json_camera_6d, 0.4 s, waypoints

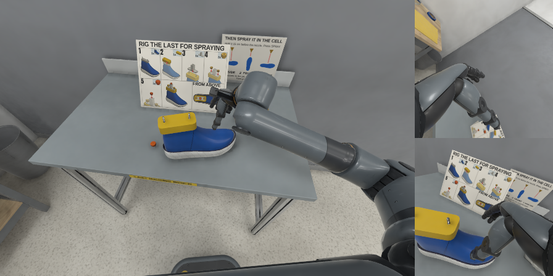R 27 -78 589, -37 57 73, 3 -78 62, 80, tips 17 -2 124, 28 95 125, 6 95 125, -13 40 67. L -553 -2 162, 44 -77 46, 88 27 -39, 96, tips 17 13 122, 29 -106 123, 6 -107 125, -18 -107 121. Base. Head -4 51. Camera 593, 0 -63 -78
{"right": {"position": [0.027, -0.078, 0.589], "rotation": [-0.930, -0.250, -0.271, 0.028, -0.780, 0.625], "gripper": 0.080, "thumb": [0.017, -0.002, 0.124], "index": [0.028, 0.095, 0.125], "middle": [0.006, 0.095, 0.125], "ring": [-0.013, 0.040, 0.067]}, "left": {"position": [-0.553, -0.002, 0.162], "rotation": [-0.172, -0.577, -0.798, 0.881, 0.273, -0.387], "gripper": 0.096, "thumb": [0.017, 0.013, 0.122], "index": [0.029, -0.106, 0.123], "middle": [0.006, -0.107, 0.125], "ring": [-0.018, -0.107, 0.121]}, "base": [0.000, 0.000, 0.000], "head": [-0.071, 0.891]}

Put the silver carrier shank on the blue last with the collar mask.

{"right": {"position": [0.183, -0.072, 0.636], "rotation": [-0.892, -0.435, -0.123, 0.279, -0.745, 0.606], "gripper": 0.080, "thumb": [0.017, -0.001, 0.124], "index": [0.028, 0.095, 0.125], "middle": [0.006, 0.095, 0.125], "ring": [-0.013, 0.041, 0.066]}, "left": {"position": [-0.553, -0.002, 0.162], "rotation": [-0.172, -0.577, -0.798, 0.881, 0.272, -0.387], "gripper": 0.096, "thumb": [0.017, 0.013, 0.122], "index": [0.029, -0.106, 0.124], "middle": [0.006, -0.107, 0.125], "ring": [-0.018, -0.107, 0.121]}, "base": [0.000, 0.000, 0.000], "head": [-0.069, 0.890]}
